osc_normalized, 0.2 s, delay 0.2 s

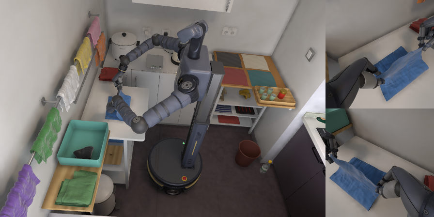R 533 -150 110, -35 36 -86, 93 21 -29, 0, tips 13 40 125, 17 51 126, 6 45 63, -10 43 56, -22 42 51. L 520 60 110, -34 -37 -86, -94 19 29, 0, tips 15 -39 126, 18 -52 126, 6 -45 63, -10 -43 56, -22 -42 51. Base. Camera 257 1202 1370, -4 -69 -73, -99 -4 9

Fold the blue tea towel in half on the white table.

[0.085, 0.001, -0.070, 0.002, 0.066, 0.002, 1.00, 0.000, 0.000, 0.000, 0.000, 0.000, 0.000, 0.000, 0.000, 0.000, 0.000, 0.000, 0.000, 0.000, 0.000, 0.000, 0.069, 0.002, -0.070, -0.003, 0.070, -0.005, 1.00, 0.000, 0.000, 0.000, 0.000, 0.000, 0.000, 0.000, 0.000, 0.000, 0.000, 0.000, 0.000, 0.000, 0.000, 0.000, 0.000, 0.000, 0.000]
